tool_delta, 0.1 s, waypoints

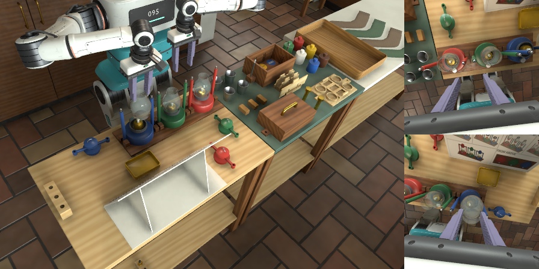R -139 799 851, -8 99 8, -75 -1 -66, 46. L 3 832 1073, 0 100 0, -77 0 -63, 62. Base. Camera 1059, 8 76 65, 100 -10 0

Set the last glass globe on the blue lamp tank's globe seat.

R470496530501499497498 L501501500500501500500 B500500500
